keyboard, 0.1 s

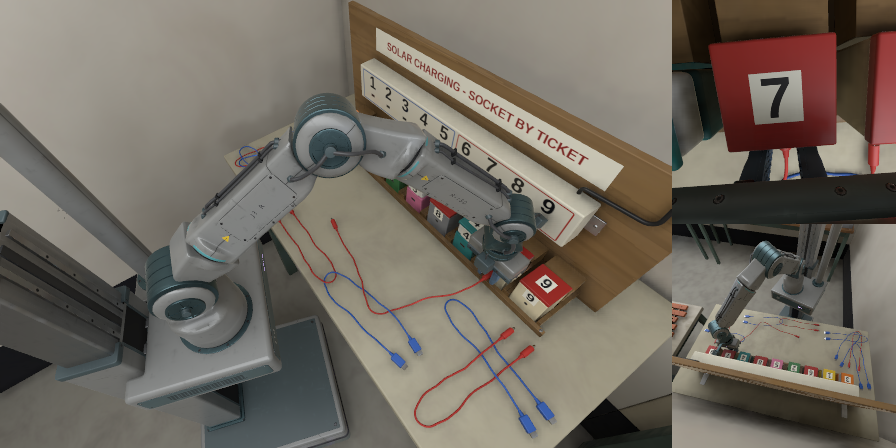R 269 730 375, 8 100 5, 54 0 -84, 23. Base. Camera 784, -8 80 59, 99 10 0

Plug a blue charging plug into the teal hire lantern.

> a1 r4
